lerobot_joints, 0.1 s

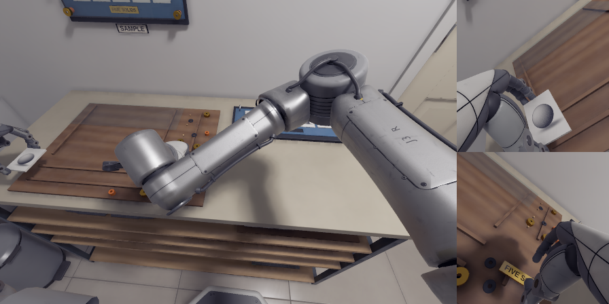R joints 95 8 -91 118 54 -97 130, 443 193 54, 0 0 -100, 100 2 0, 17, tips 16 27 122, 17 74 124, 7 47 80, -11 44 71. L joints 21 125 -61 119 94 -8 18, 429 641 83, 0 0 -100, -100 -2 0, 76, tips 11 -6 134, 26 -97 135, 7 -98 135, -11 -47 60. Torso joints 598. Base. Camera 132 12 515, 66 7 -75, 11 -99 0
{"right_j1.pos": 94.6, "right_j2.pos": 8.1, "right_j3.pos": -90.7, "right_j4.pos": 117.7, "right_j5.pos": 53.6, "right_j6.pos": -96.8, "right_j7.pos": 130.1, "right_grip.pos": 16, "right_thumb_x.pos": 15.9, "right_thumb_y.pos": 27.5, "right_thumb_z.pos": 122.1, "right_index_x.pos": 17.4, "right_index_y.pos": 74.1, "right_index_z.pos": 123.5, "right_middle_x.pos": 6.6, "right_middle_y.pos": 47.0, "right_middle_z.pos": 80.0, "right_ring_x.pos": -10.7, "right_ring_y.pos": 43.6, "right_ring_z.pos": 71.1, "left_j1.pos": 21.0, "left_j2.pos": 124.8, "left_j3.pos": -61.0, "left_j4.pos": 119.2, "left_j5.pos": 94.4, "left_j6.pos": -8.3, "left_j7.pos": 17.8, "left_grip.pos": 73, "left_thumb_x.pos": 11.2, "left_thumb_y.pos": -5.6, "left_thumb_z.pos": 134.0, "left_index_x.pos": 25.6, "left_index_y.pos": -97.1, "left_index_z.pos": 135.3, "left_middle_x.pos": 6.6, "left_middle_y.pos": -97.9, "left_middle_z.pos": 135.4, "left_ring_x.pos": -10.9, "left_ring_y.pos": -47.0, "left_ring_z.pos": 60.3, "t1.pos": 597.8, "forward.pos": 0.0, "left.pos": 0.0, "turn_left.pos": 0.0}

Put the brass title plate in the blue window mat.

{"right_j1.pos": 94.4, "right_j2.pos": 8.0, "right_j3.pos": -91.0, "right_j4.pos": 117.5, "right_j5.pos": 53.2, "right_j6.pos": -96.6, "right_j7.pos": 130.0, "right_grip.pos": 16, "right_thumb_x.pos": 15.5, "right_thumb_y.pos": 27.3, "right_thumb_z.pos": 121.5, "right_index_x.pos": 17.2, "right_index_y.pos": 74.2, "right_index_z.pos": 123.5, "right_middle_x.pos": 6.6, "right_middle_y.pos": 47.0, "right_middle_z.pos": 79.5, "right_ring_x.pos": -10.7, "right_ring_y.pos": 43.5, "right_ring_z.pos": 71.0, "left_j1.pos": 21.0, "left_j2.pos": 124.8, "left_j3.pos": -61.0, "left_j4.pos": 119.1, "left_j5.pos": 94.5, "left_j6.pos": -8.3, "left_j7.pos": 17.7, "left_grip.pos": 59, "left_thumb_x.pos": 11.1, "left_thumb_y.pos": -16.9, "left_thumb_z.pos": 133.9, "left_index_x.pos": 24.7, "left_index_y.pos": -91.2, "left_index_z.pos": 135.7, "left_middle_x.pos": 6.4, "left_middle_y.pos": -93.1, "left_middle_z.pos": 135.3, "left_ring_x.pos": -10.9, "left_ring_y.pos": -47.0, "left_ring_z.pos": 60.4, "t1.pos": 597.7, "forward.pos": -0.1, "left.pos": -0.1, "turn_left.pos": 0.0}
